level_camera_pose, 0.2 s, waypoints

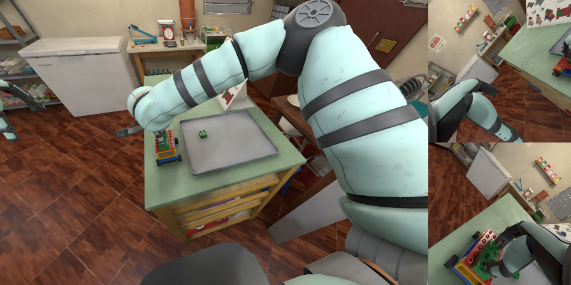R -165 352 341, -1 100 2, -30 -2 95, 38, tips 13 13 104, 18 64 105, 4 64 105. L -384 205 234, 0 100 0, 28 0 -96, 81, tips 13 10 103, 18 -89 104, 3 -89 105. Base. Head -17 41. Camera 483, 3 74 67, 100 -4 0
R459588335499600502470498595038t500500500i500500500m500500500 L404551309500600500528500404081t500500500i500500500m500500500 B500500500 E500500

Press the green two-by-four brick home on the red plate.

R459591335499600502470498595039t500501501i500501500m499501500 L404552309500600500528500404081
